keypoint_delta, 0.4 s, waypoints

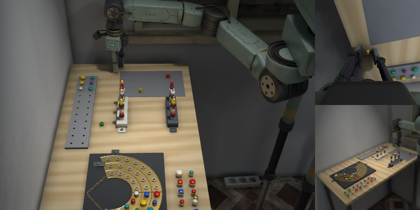R -144 910 1298, 0 100 0, -18 0 -98, 27. Camera 1731, 1 65 76, 100 -2 0

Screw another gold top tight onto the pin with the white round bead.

R500501500495500473504500526
